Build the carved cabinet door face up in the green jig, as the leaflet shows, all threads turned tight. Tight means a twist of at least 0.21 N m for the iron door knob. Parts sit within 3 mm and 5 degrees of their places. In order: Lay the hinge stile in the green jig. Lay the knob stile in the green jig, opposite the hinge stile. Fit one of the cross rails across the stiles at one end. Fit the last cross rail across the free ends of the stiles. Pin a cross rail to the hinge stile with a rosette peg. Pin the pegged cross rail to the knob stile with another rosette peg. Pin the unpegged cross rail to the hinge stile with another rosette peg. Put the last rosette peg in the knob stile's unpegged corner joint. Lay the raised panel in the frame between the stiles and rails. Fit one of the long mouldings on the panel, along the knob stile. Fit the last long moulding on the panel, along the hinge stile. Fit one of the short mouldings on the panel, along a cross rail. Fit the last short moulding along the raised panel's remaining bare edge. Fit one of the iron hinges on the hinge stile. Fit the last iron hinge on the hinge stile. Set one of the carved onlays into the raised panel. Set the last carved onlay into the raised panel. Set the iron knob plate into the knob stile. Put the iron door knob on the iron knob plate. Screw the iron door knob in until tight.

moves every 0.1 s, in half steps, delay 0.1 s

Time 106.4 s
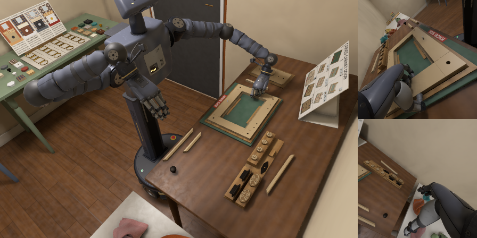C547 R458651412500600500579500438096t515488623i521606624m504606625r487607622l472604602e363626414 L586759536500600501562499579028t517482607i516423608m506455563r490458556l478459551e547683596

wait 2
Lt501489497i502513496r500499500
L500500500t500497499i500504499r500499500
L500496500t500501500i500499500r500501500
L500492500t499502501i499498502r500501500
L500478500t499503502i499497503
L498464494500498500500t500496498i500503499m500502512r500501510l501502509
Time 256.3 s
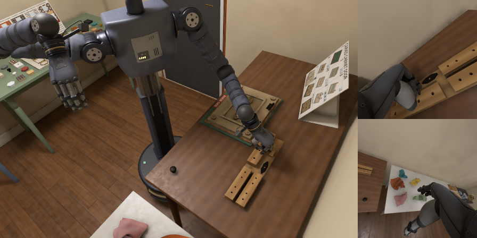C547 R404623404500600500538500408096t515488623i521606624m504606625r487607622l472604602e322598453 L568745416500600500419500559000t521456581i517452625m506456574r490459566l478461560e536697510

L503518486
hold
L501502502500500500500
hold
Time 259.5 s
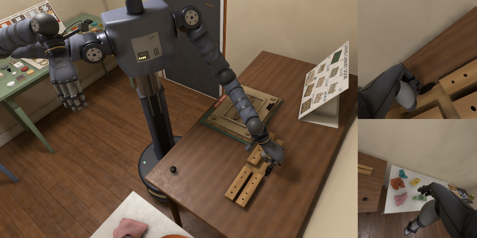C547 R404623404500600500538500408096t515488623i521606624m504606625r487607622l472604602e322598453 L576752408500600500419500559000t521455585i517447626m506456574r490459566l478461560e536693500

L500500500t495546541i499452500l501500500
Lt496552526
Lt497539507i500476495
Lt499518498
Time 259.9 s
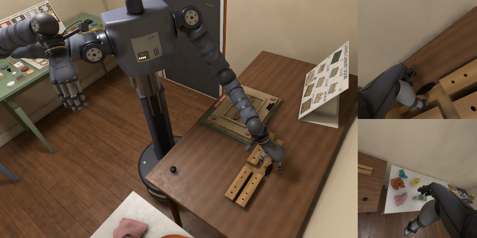C547 R404623404500600500538500408096t515488623i521606624m504606625r487607622l472604602e322598453 L576752407500600499419500559059t516503625i515401626m506456574r490459566l478461560e536693500

Lt499510498
Lt499511497
Lt498512496
Lt499496499i500508501
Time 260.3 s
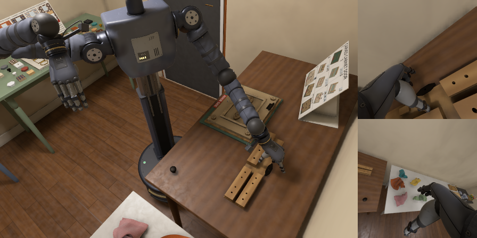C547 R404623404500600500538500408096t515488623i521606624m504606625r487607622l472604602e322598453 L576752407500600499419501559064t516505625i515395624m506456574r490459566l478461560e536693500

Lt499492499i500512502
Li500512501
Li500506499
Li500502498
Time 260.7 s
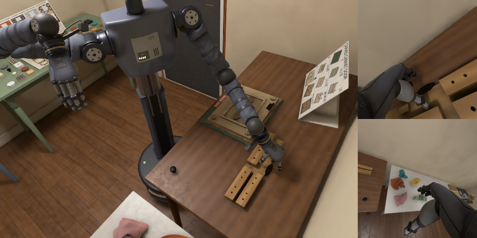C547 R404623405500600500538500408096t515488623i521606624m504606625r487607622l472604602e322598453 L576752408500600499419500559047t515495626i515410627m506456574r490459566l478461560e536693500

Lt500500497i500506489
Lt500495493i500508486
Lt500496492i500503492
Lt499497493i500501494
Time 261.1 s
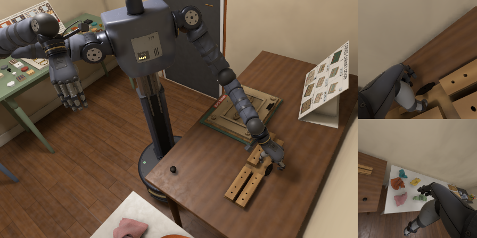C547 R404623404500600500538500408096t515488623i521606624m504606625r487607622l472604602e322598453 L576752407500600500419500559039t515491619i515418614m506456574r490459566l478461560e536693500

Lt500496492i500501498
Lt500497500i500504499r500500499
Lt500498497i500500499
Lt501491492i501508495
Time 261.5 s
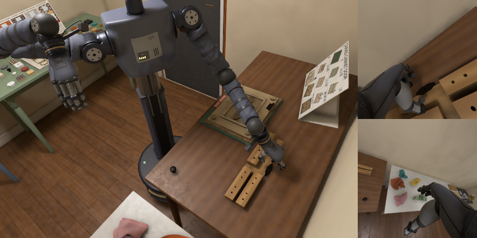C547 R404623404500600500538500408096t515488623i521606624m504606625r487607622l472604602e322598453 L576752407500600500419500559035t515488615i515420613m506456574r490459566l478461560e536693500

Lt501490491i502510495
Lt501491494i502510497
hold
hold
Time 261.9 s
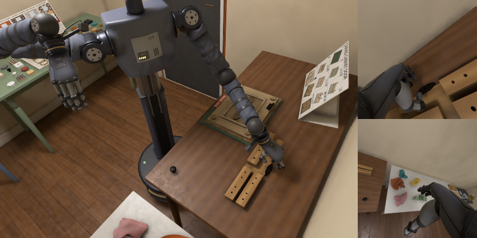C547 R404623404500600500538500408096t515488623i521606624m504606625r487607622l472604602e322598453 L576752407500600500419500559019t516478606i517430608m506456574r490459566l479461560e536693500

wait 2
Lt500499500
hold
Lt500502500i500502499
Lt500499499i500504498m500500498r500500499l500499498
Lt501499500i500499500m501500500r500500501l501500500
Li500498501m500500501
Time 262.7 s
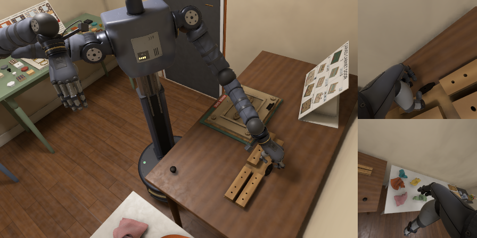C547 R404623404500600500538500408096t515488623i521606624m504606625r487607622l472604602e322598453 L576752407500600500419500559016t517476606i517433607m506456573r490459565l478461559e536693500

Lm500500501
hold
L500506500
L498514501
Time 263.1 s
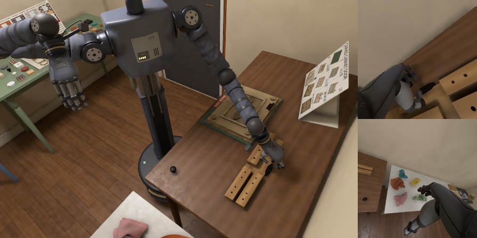C547 R404623404500600500538500408096t515488623i521606624m504606625r487607622l472604602e322598453 L576753408500600500419500559016t518475606i517431608m506456574r490459566l479461560e536693500

L496526501
L496540501
L498542501
L500530500
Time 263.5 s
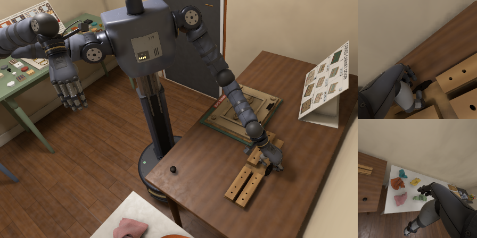C547 R404623404500600500538500408096t515488623i521606624m504606625r487607622l472604602e322598453 L575760408500600500419500559016t518475606i517431608m506457574r490459566l479461560e534694498

L500516500503500503500
L502508499508500510500
L504506499510500515500
L503506497514500518500
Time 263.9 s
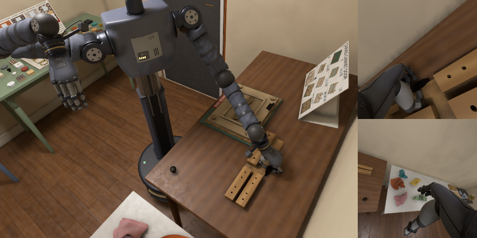C547 R404623405500600500538500408096t515488623i521606624m504606625r487607622l472604602e322598453 L575763408494600504419492559016t518475606i517431608m506456574r490459566l479461560e534691494

L501504497510500515500
hold
hold
hold
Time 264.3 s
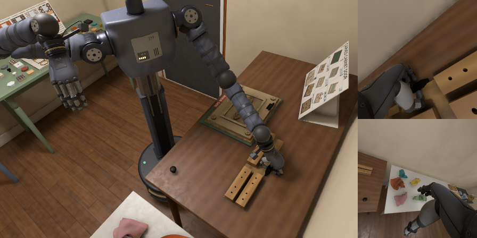C547 R404623404500600500538500408096t515488623i521606624m504606625r487607622l472604602e322598453 L575763407487599509420484558016t518475606i517431608m506456574r490459566l479461560e534688490

L501502502t500495500i500505500
hold
Li500505500
Lt500498500i501505500
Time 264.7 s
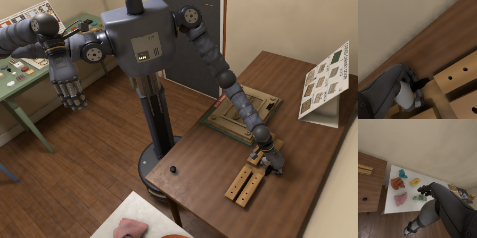C547 R404623404500600500538500408096t515488623i521606624m504606625r487607622l472604602e322598453 L575763408487599509420484558010t518471606i517435608m506457574r490459566l479461560e534688490

Lt499500500i500501500
Lt500501499i501502499r500500499
Lt500498499i500504498m500500497r500500497l500500498
Lt501497498
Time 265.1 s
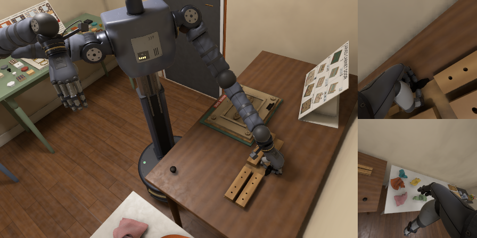C547 R404623404500600500538500408096t515488623i521606624m504606625r487607622l472604602e322598453 L575763408487599509420484558010t517472606i518436608m506457574r490459565l479461559e534688490

Lt501494499i501506498m500500497r500500497l501500497
Lt500494498i501507497m500500497r500500497l501499497
Lm500500497r500500497
Lm500500497r500500497l500500498
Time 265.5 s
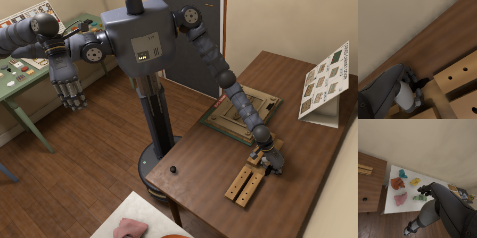C547 R404623404500600500538500408096t515488623i521606624m504606625r487607622l472604602e322598453 L575763408487599509420484558008t518470606i518437608m506456569r490460562l479460555e534688490

Lm500500497r500500497l500500498
L500496500
L500490500m500500497r500499497l500499498
L501478502
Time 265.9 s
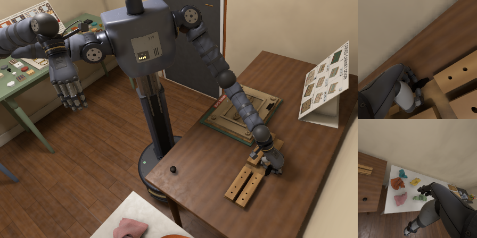C547 R404623404500600500538500408096t515488623i521606624m504606625r487607622l472604602e322598453 L575763408487599509420484558008t518469605i518436608m506456566r490459559l479460553e534689490

L500462504
L498448516t500496499i501508496m500499498r500499498l500499499
L493442531
L488448552
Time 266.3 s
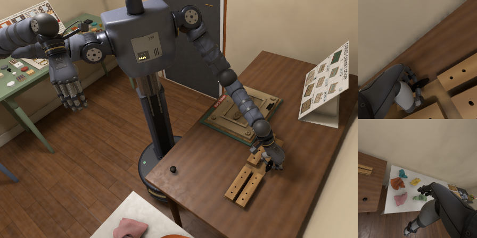C547 R404623404500600500538500408096t515488623i521606624m504606625r487607622l472604602e322598453 L574753411487599509420485558008t518469606i518436608m506456563r490458556l478459552e537691498

L485462570499500498500m500499499r499499499l500499499e521522586
L481476587499502496500
L478488597499502496500
L476496604497502497500
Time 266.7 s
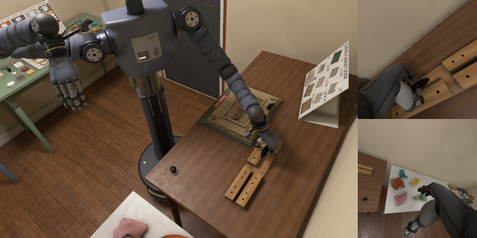C547 R404623404500600500538500408096t515488623i521606624m504606625r487607622l472604602e322598453 L571747428490599508420488559009t518469606i518436608m506455562r490457556l478458551e540696519

L474498609497502497500
L474498613497502497500
L474498613499502496500
L474498613499502496500e498474621
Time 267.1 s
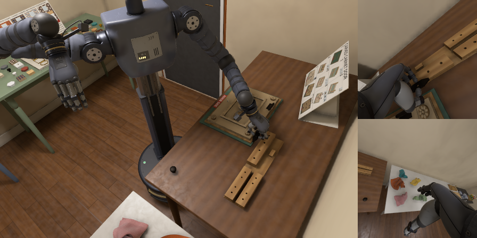C547 R404623404500600500538500408096t515488623i521606624m504606625r487607622l472604602e322598453 L565746452493600505421492560009t518469606i518436608m506455562r490457556l478458551e540696545

L474498613499502496500e496462620
L474498613499502496500e489456618
L474496613497502497500e481450615
L473496612497500497500e474444609
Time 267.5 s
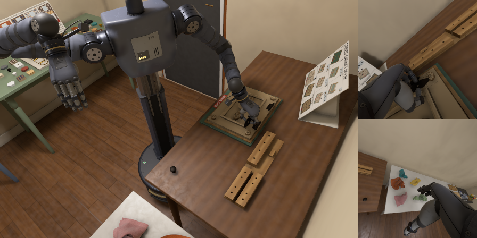C547 R404623404500600500538500408096t515488623i521606624m504606625r487607622l472604602e322598453 L560746476496600503421495562009t518469606i518436608m506455562r490457556l478458551e538687570

L473498607499500496500
L478500592499502496500
L482500569499502496500
L490498540499500496500
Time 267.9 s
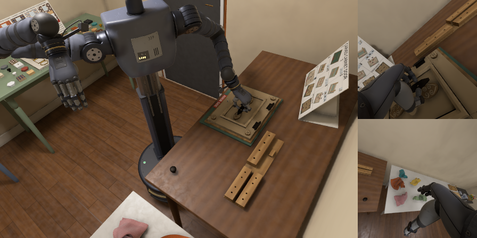C547 R404623405500600500538500408096t515488623i521606624m504606625r487607622l472604602e322598453 L555745495499600500422499562009t518469606i518436608m506455562r490457556l478458551e530676588

L496500517
hold
hold
hold
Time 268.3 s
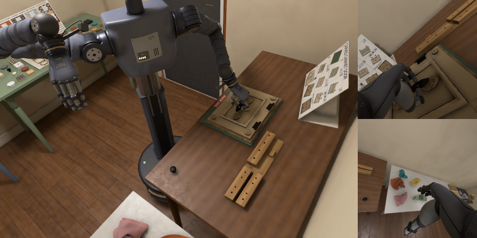C547 R404623404500600500538500408096t515488623i521606624m504606625r487607622l472604602e322598453 L555745497500600500422500562009t518469606i518436608m506455562r490457556l478458551e528675590

Lt499497499i502509495 B496500500
B484500500
B468500500
B455500500
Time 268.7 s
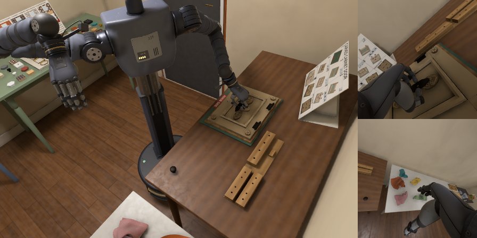C547 R402623408499600501538501407096t515488623i521606624m504606625r487607622l472604602e319598460 L553745501500600501422499562009t518470606i518437608m506455562r490457556l478458551e526675596

B450500501
L497496510 B453500501
B463500500
B479500500
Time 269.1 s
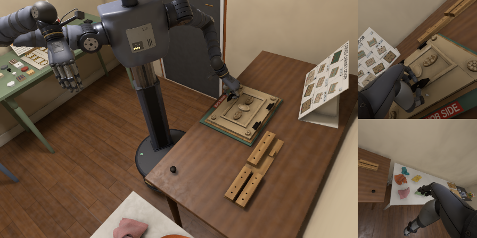C547 R393622431500600499538499407096t515488623i521606624m504606625r487607622l472604602e312598478 L544744522500600500422500562009t518470606i518437608m506455562r490457556l478458551e519675614

hold
hold
hold
hold
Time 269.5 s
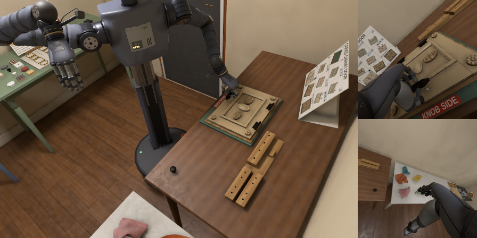C547 R394623429499600501538501408096t515488623i521606624m504606625r487607622l472604602e311598479 L545745521500600501422500562009t518470606i518437608m506455562r490457556l478458551e518675616

hold
hold
hold
hold
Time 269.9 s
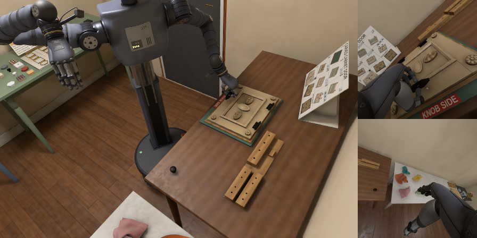C547 R393622430500600500538500407096t515488623i521606624m504606625r487607622l472604602e311598479 L544745522500600500422500562009t518470606i518437608m506455562r490457556l478458551e518675615

L498508494
L491514495500502500500
L490516497
L493516498497502499500
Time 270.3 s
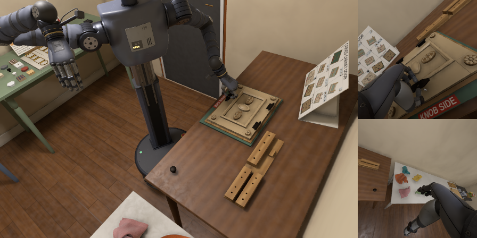C547 R393623430500600500538500407096t515488623i521606624m504606625r487607622l472604602e311598479 L543747521500600500422500563009t518470606i518437608m506455562r490457556l478458551e517677614

L497512499488500492500
L498508501478500487500
L496506506472500483500
L494506507472500483500
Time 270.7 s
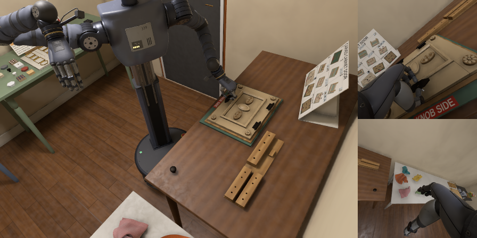C547 R394623430500600500538500407096t515488623i521606624m504606625r487607622l472604602e311598479 L543749521508599487423515562009t518470606i518437608m506455562r490457556l478458551e505679618

L495504504483500490500
L499502503
hold
L502502499
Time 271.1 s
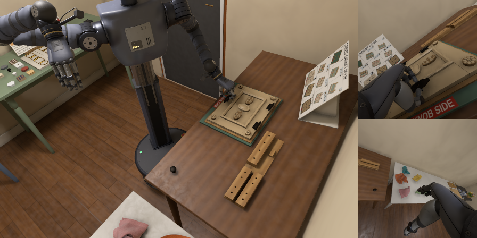C547 R393623430500600500538500407096t515488623i521606624m504606625r487607622l472604602e311598479 L542750521513597479424523561009t518470606i518437608m506455562r490457556l478458551e497681619

hold
hold
hold
L498498501
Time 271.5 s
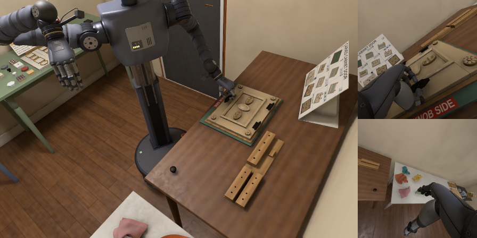C547 R393623430500600500538500407096t515488623i521606624m504606625r487607622l472604602e311598479 L542750521513597479424523561009t518470606i518437608m506455562r490457556l478458551e497681619

hold
L500500500
hold
hold
L501506502500502500500
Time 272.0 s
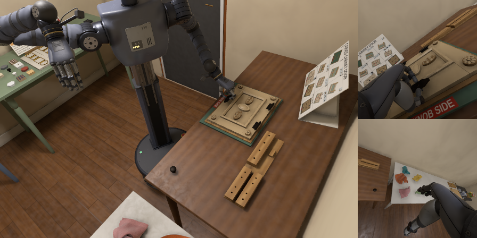C547 R393623430500600500538500407096t515488623i521606624m504606625r487607622l472604602e311598479 L542750521512597479424523561009t518470606i518437608m506455562r490457556l478458551e497681619

L501514502501502502500
L500512500
L502508499
L500504500
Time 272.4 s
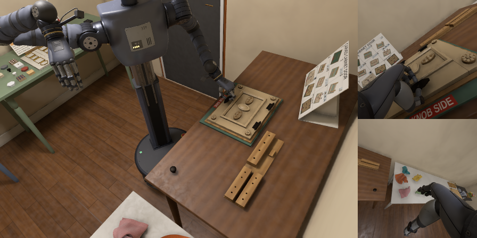C547 R393623430500600500538500407096t515488623i521606624m504606625r487607622l472604602e311598479 L542752521511597480424522562009t518470606i518437608m506455562r490457556l478458551e498681618

L500504500
L500504500
L500504500
L500504500
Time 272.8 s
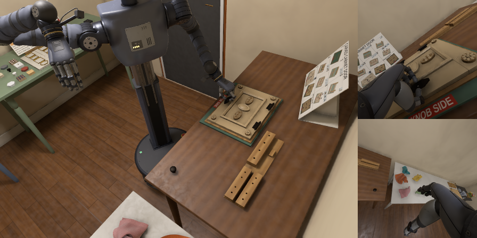C547 R393623430500600500538500407096t515488623i521606624m504606625r487607622l472604602e311598479 L542753521512597480424522562009t518470606i518437608m506455562r490457556l478458551e497682618

hold
hold
hold
L501502502
L500504500
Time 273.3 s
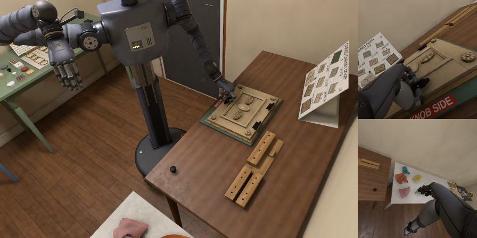C547 R393623430500600500538500407096t515488623i521606624m504606625r487607622l472604602e311598479 L543754521512597480424522562009t518470606i518437608m506455562r490457556l478458551e497682618

L500506500
L500504500t500497499i501507496
Lt500499500i500502499
Lt500501500i500499500
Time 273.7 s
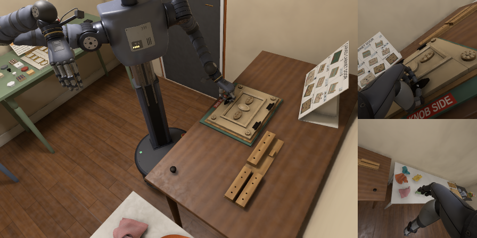C547 R393623430500600500538500407096t515488623i521606624m504606625r487607622l472604602e311598479 L543754521512597480424522562009t518470607i518437608m506455562r490457556l478458551e497682618

Lt500502500i500498500
Lt499504500i500496500
hold
Lm500500501r500500501l500500501
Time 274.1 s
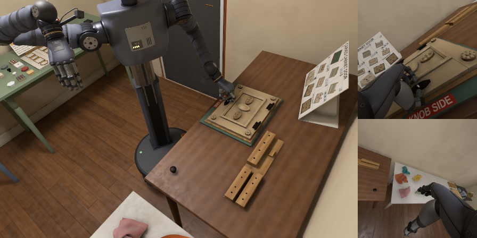C547 R393623430500600500538500407096t515488623i521606624m504606625r487607622l472604602e311598479 L543754521512597480424522562015t518474607i518433608m506455562r490457556l478458551e497682618

Lt500500499m500501505r500501504l500502504
Lt500499500m500502507r501503505l500501503
Li500500499m500502508r500502506l501501504
L500496500m500500506
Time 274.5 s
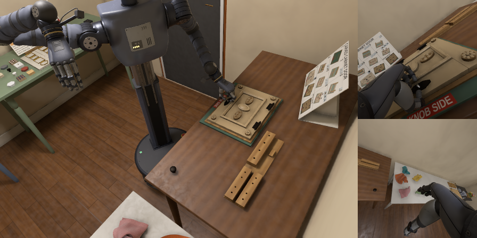C547 R393623430500600500538500407096t515488623i521606624m504606625r487607622l472604602e311598479 L543754521512597480424522562014t517474607i518432608m506457569r490460561l478459554e497682618

L500484500m500500504l501502504
L500470500m500500503r500500502e520480512
L500452500r500500502l501501503e528472517
L500442500503500501500r500500502e533468517
